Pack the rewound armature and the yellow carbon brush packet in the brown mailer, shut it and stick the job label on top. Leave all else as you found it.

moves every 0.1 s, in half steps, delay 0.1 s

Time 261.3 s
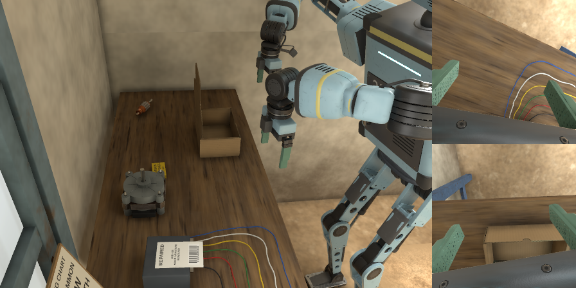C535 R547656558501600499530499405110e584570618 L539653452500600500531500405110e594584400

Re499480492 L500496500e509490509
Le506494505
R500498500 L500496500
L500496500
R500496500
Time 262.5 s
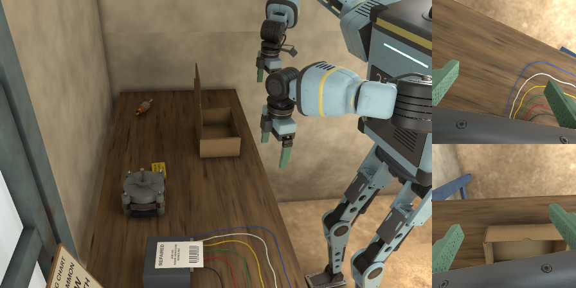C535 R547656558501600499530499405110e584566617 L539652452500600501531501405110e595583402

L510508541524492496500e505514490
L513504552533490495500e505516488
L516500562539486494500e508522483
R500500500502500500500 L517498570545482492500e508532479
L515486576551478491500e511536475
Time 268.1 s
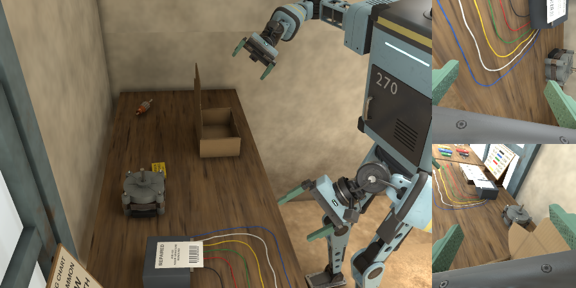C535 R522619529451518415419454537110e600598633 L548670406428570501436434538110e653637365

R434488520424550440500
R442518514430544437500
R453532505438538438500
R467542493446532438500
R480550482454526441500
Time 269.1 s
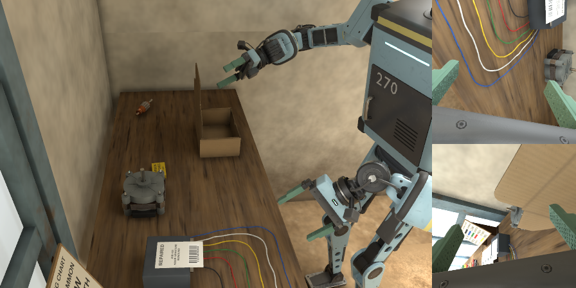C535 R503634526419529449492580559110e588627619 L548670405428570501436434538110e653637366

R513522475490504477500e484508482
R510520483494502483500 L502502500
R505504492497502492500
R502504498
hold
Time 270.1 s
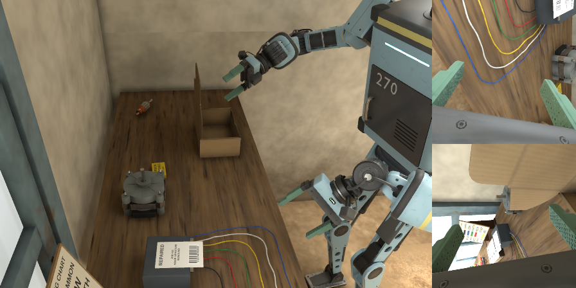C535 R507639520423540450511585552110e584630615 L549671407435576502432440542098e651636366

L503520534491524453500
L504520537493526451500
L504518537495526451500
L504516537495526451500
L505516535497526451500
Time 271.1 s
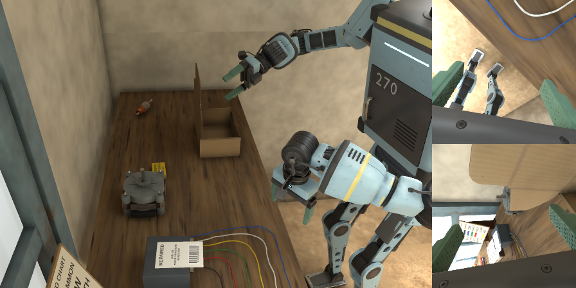C535 R507639520423540450511585552110e584630615 L550678423507599508433498575098e616630384

L500500500
L500502500500500500500
B501500499
L500500500 B506499492
B517498480
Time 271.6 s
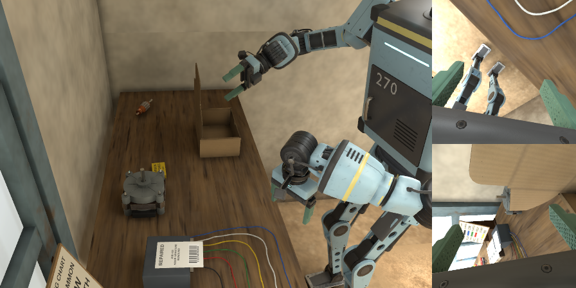C535 R506639521423540450511585552110e584630615 L550678423507599508434498575098e615630384

B529497466
B540495453
B549494442
B556492433
B560491429
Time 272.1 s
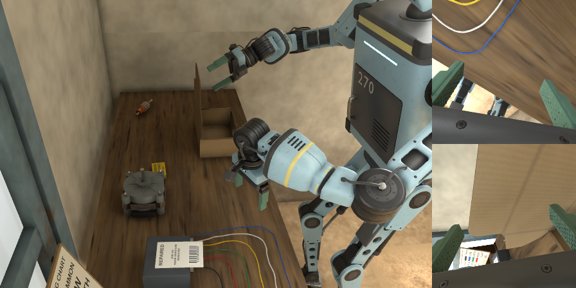C535 R493639542416540464519585549110e584630621 L519678439508599507447498585098e582630388

B561491427
B559491429
B554492434
B548493441
B539494452
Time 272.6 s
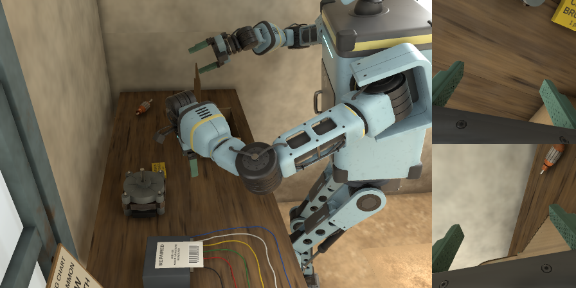C535 R478639581410541487532585542110e588630633 L476679474510599505471499596098e523630409

B530496464
B519498478
hold
hold
hold
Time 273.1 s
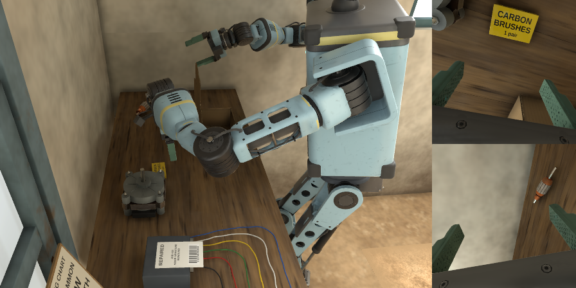C535 R475640595409541495536585539110e590630638 L463679489510599503480499598098e500630423

hold
R496502502
hold
hold
hold
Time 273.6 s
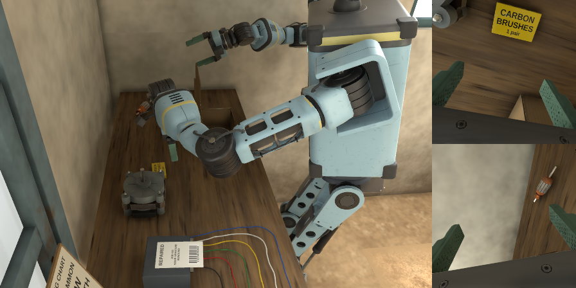C535 R475639595409540495536585539110e590630637 L464678489510599504480498598098e500630422

hold
hold
L494506499500500498500
L486514501501500494500
L474524501501500488500
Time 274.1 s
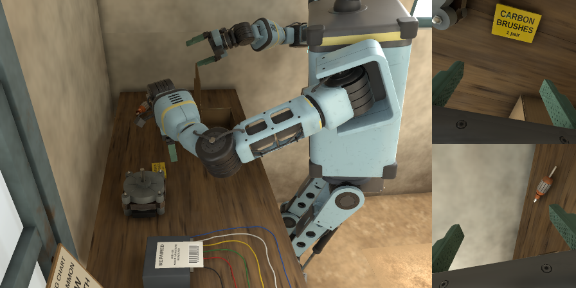C535 R475639595409540495536585539110e590630637 L463679489511599504480499598098e500630423

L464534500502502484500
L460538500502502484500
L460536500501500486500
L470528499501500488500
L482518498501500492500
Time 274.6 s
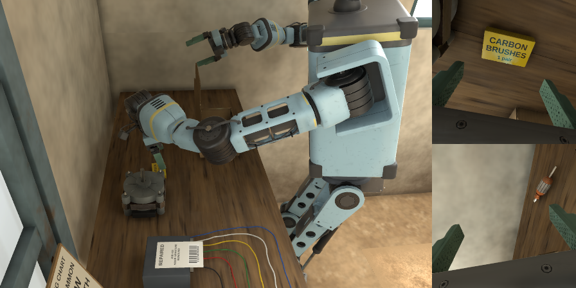C535 R475639595409540496536585539110e590630637 L453688489525597505480500598098e498629434

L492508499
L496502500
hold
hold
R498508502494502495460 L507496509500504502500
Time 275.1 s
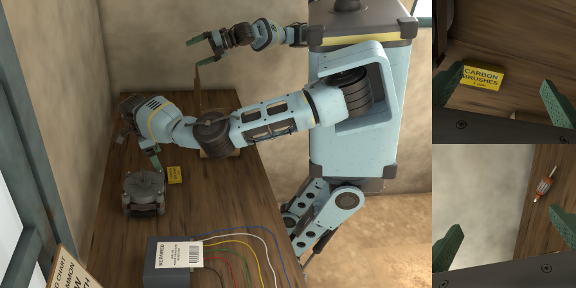C535 R475639595409540495536585539110e590630637 L452690488527596506481500598098e498629439

R493518505489506487460 L518490518500508504500
R487532509482514478460 L535480528501516508500
R485544511475520469469 L551474529503524512500
R483552512469524465500 L565470515501528514500
R481556514468528461500 L573466497501530514500
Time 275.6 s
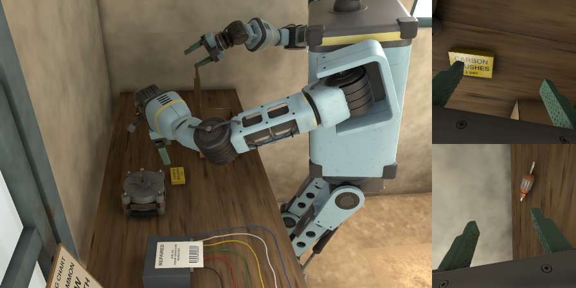C535 R473647597417556498555581520065e585632635 L461685494520598503495498600098e499630435

R481556514470530461500 L569466477501528512500
R482556514474532461500 L562472464499524510500
R482556514476536461500 L544482466499518506500
R482556516478538460500 L527490475500510502500
R482554516480538462500 L511496487500504500500
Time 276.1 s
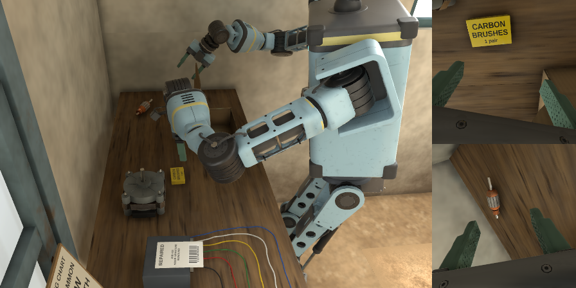C535 R468663601444583501581555479065e570636628 L476678488510599499517499599098e502631419

R484552515484540462500 L502498496
R486550515487540465500
R487542513491536469500 L500500500
R489532509494528477500
R493520507497518486500
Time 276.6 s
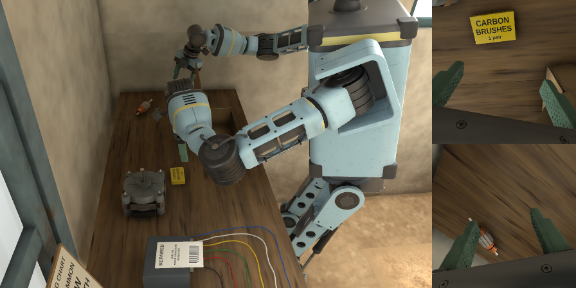C535 R464676604475597504580523445065e553636617 L477678487510599499518499598098e502631417

R498508504499508494500
R500502502
hold
hold
hold
B501497505
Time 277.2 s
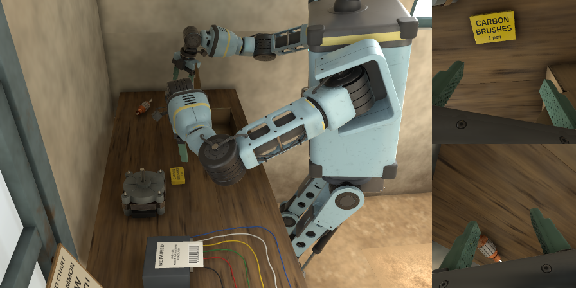C535 R463678605480598504578519440065e550635614 L477678487511599499518499598098e502631417

B503491513
B506484522
B508478530
B510473537
B512469542
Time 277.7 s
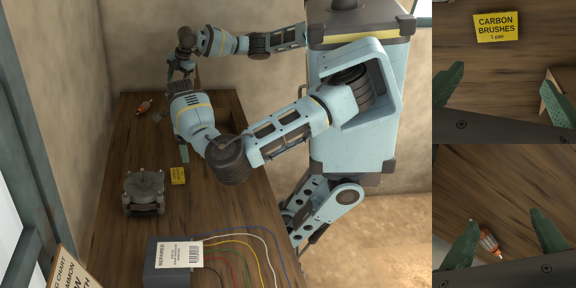C535 R456678603479598503581519445065e542635617 L477678486511599500512499599098e506631418

B513467545
B514467547
B514467547
B512468544
B511471540
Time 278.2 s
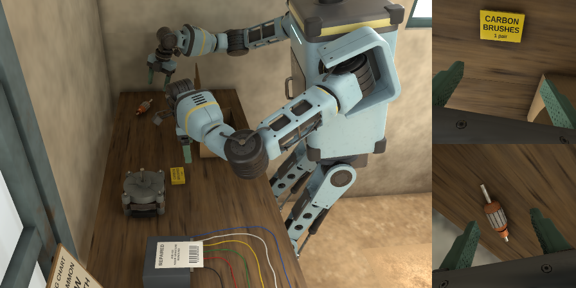C535 R437678598479598499590519460065e518635626 L477678486510599502495499600098e518631424

B509476534
R500498498 B507481526
B505487518
B503494510
hold
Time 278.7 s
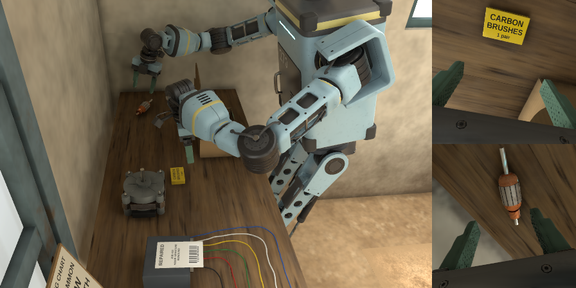C535 R424678592479598497594519471065e502635629 L478678485510599503483499599098e525631428

hold
hold
hold
hold
hold
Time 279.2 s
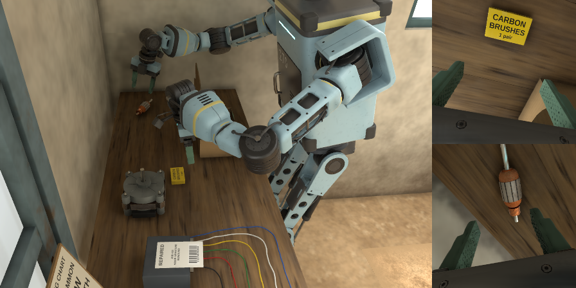C535 R424678591479598497594519471065e501635629 L478678485510599503483499598098e525631428

hold
R502510500500504496500 L496506498500500498500
R504524502501508490500 L488514497501500494500
R508542505500514484500 L479526494501500488500
R510550505500518480500 L469534491501500486500
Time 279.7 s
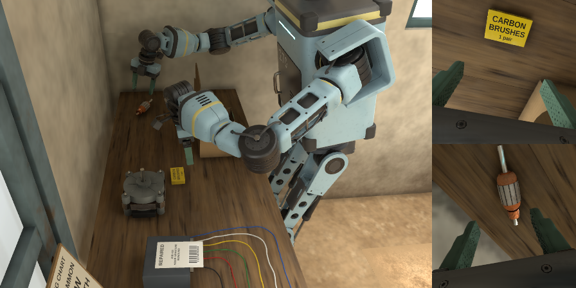C535 R424681591483598498594516468065e501635627 L477679484512599503483499598098e525631429

R508544505502516480500 L465538490502500484500
R506528503501512486500 L467536491502502484500
R504514500 L477526494501502488500
R502506500 L486516497501500494500
L494508497
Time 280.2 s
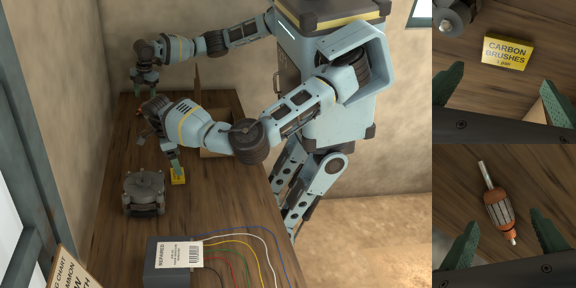C535 R426690592497600500590503457065e499636621 L468688482526596505483500599098e519632439

hold
hold
hold
R498500502500494500500 L500508500500500498500
R494504503500490500500 L500518500
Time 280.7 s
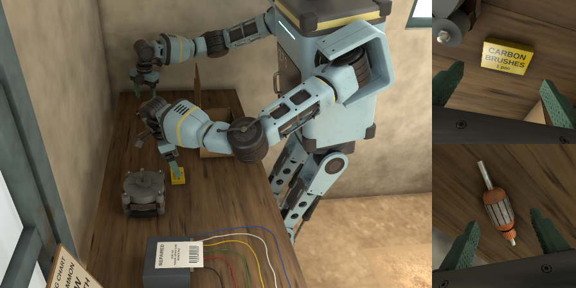C535 R426690592496600500590503457065e499636621 L468689482527596505483500599098e519632439

R492512503500486498500 L500530502500500496500
R492522503500486498500 L502540502500500496500
R494532501502490496500 L502542500
R498538502502494496500 L500536500500500498500
R500534500 L500522500
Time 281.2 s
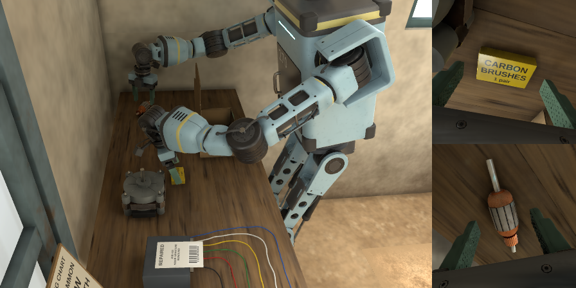C535 R424695593499600500595501467065e497635618 L468698482530595505483500599098e519635443

R500530500500500498500 L500512502
R500520500 L500506500
R500510500500500500460 L500502500500500500469
R500504500500500500460
R500502500500500500460
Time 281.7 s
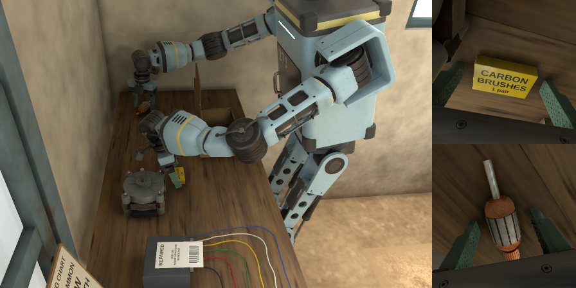C535 R424702593500600500595500469065e497636615 L468701482530595505483500599093e519636444

R500500500500500500460
R500500500500500500463
hold
hold
R500494500 L500494498
R500484500500500502500 L500482498500500502500
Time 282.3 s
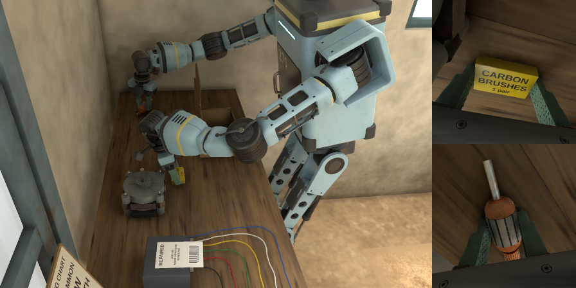C535 R424702593500600500595500469035e497636615 L468701482530595505483500599069e519636444

R498462500499500506500 L498460500499500506500
R498444498497500510500 L498440500499498512500
R498432500497500514500 L504432496498492516500
R498430500498500516500 L513434493496484518500
R498444498499500512500 L529450487492470515500
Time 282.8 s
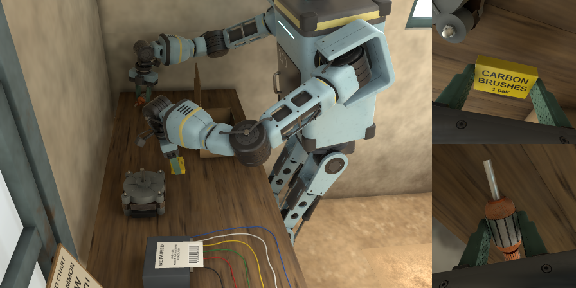C535 R424689593491600499595508469035e499636622 L468687481521598504479500598069e520633437

R500466498499500508500 L546470482491456513500
R500484500 L557484477491444511500
L559488476493436511500e550506447
L557490477495432510500
L552490479495430510500
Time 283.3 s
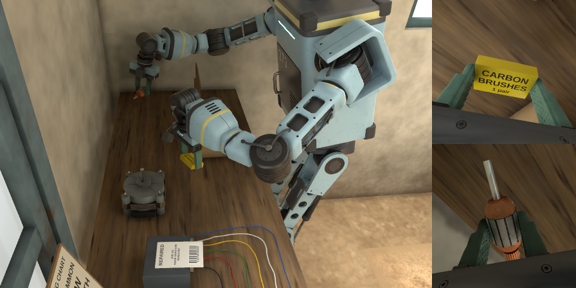C535 R423683593486599499594513468035e500635626 L482680476506600502436502576069e532634423

L548490481497430510500
L540490480499428512500
L534490481501426512500
L530490483503426512500
L521488486505426513500
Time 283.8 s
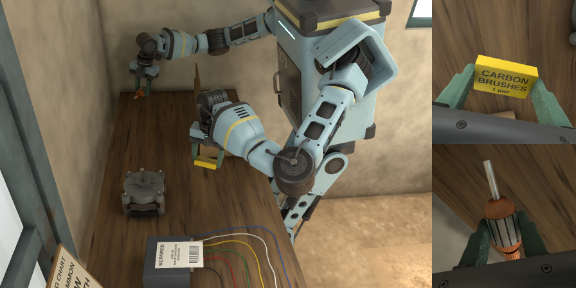C535 R423683593486599499594513468035e500635626 L493677471493600501402493519069e545636413

L515488487507426513500
L507488489509426513500
L501488490511426513500
L493488493513426513500
L486490495513426513500
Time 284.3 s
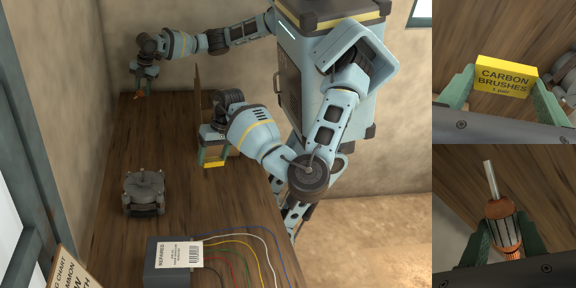C535 R423683593486599499594513468035e500635626 L496674468480598499415482450069e553638410

L478488498515428514500
L472488499519428516500
L466488499521428516500
L460488502521430516500
L455488504522434516500
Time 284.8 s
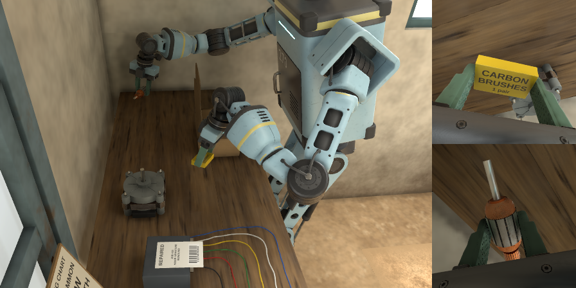C535 R423683593486599499594513468035e500635626 L488671467468595497469486406069e554644414

L453488503523440514500
L464492502517454512500
L478496504509472507500
L490498501504486502500
L496498500502496502500
